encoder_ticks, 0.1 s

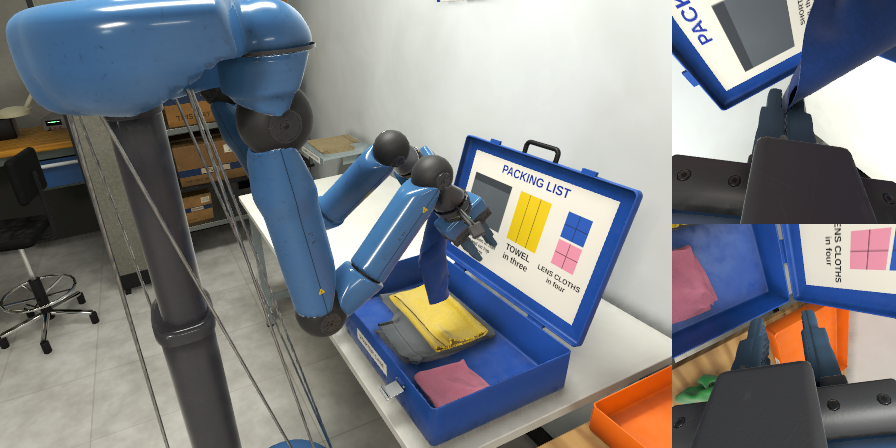R joints -1 1 138 0 -104 -90, 485 -212 370, 57 1 -82, 82 1 57, 32. L joints -47 18 118 -53 -106 -85, 510 4 438, 72 36 -60, -69 35 -63, 6. Torso joints 836. Base. Camera -87 -892 850, 31 85 -43, 92 -38 -7
2038,2058,3620,2046,860,1025,32,1513,2257,3389,1444,844,1082,6,836,0,0,2048

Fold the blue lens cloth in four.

2037,2058,3619,2045,860,1026,32,1514,2257,3390,1446,845,1082,5,836,3,52,2047
